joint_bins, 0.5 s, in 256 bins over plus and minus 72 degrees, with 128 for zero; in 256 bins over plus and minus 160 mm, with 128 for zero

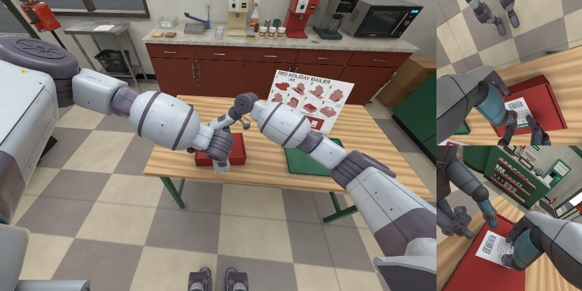R joints 62 31 -59 93 79 -68 -41, 649 -1 103, 1 0 -100, 4 100 0, 33, tips 21 31 153, 30 84 154, 5 84 154. L joints 104 25 -121 123 47 -63 -55, 553 -1 121, 84 4 -54, 51 26 82, 29, tips 21 -27 153, 21 -98 155, 9 -54 93. Torso joints 542. Base. Head 0 52. Camera 138 0 714, 62 0 -79, 0 -100 0

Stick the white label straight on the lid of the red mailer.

125 131 128 135 126 129 132 69 128 129 128 128 128 128 128 128 128 132 134 128 139 128 124 130 83 128 131 128 129 133 128 128 128 128 128 128 128 128 128 128
